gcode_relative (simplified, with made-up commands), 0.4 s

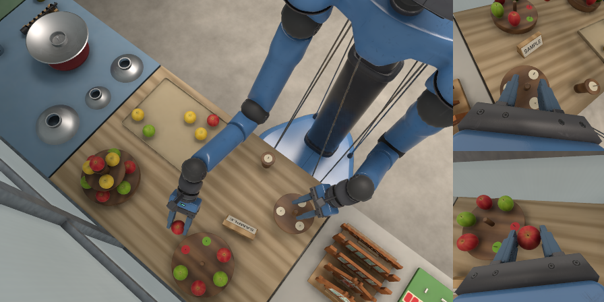R 716 -180 99, 69 20 -70, 28 -96 0, 46. L 429 97 133, 52 -43 -73, -63 -77 0, 40. Base. Camera 760 61 1373, -26 -21 -94, -62 78 0

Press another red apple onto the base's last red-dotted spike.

T1 G91 G1 X35.9 Y50.0 Z0.2 A0.2 B-0.2 C6.4 S41.6
